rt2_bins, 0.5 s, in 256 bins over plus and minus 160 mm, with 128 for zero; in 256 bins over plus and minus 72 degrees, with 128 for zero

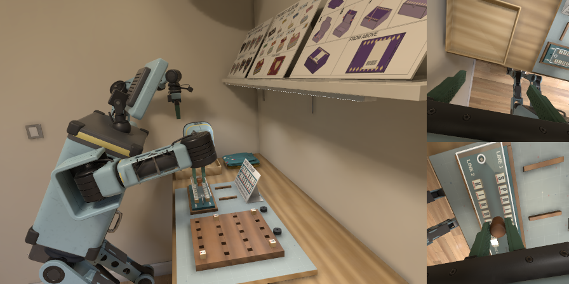R 411 30 109, -1 0 -100, 100 -2 -1, 26. L 358 394 352, 0 0 -100, 0 -100 0, 110. Base. Camera 326 -1093 554, 14 96 -24, 98 -16 -8

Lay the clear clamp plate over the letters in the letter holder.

0 127 128 113 128 128 128 156 128 128 128 128 128 128 0 128 128 128
